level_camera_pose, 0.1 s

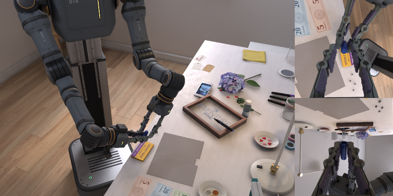R -26 822 820, 76 47 45, -50 -2 86, 13. L -6 798 831, -43 88 -21, -77 -23 59, 32. Camera 990, 0 61 79, 100 1 0
R494705455576547545450498586013 L499699458457588479423477559032

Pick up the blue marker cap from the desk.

R494705455576547545450498586000 L501696459457588479422476558039
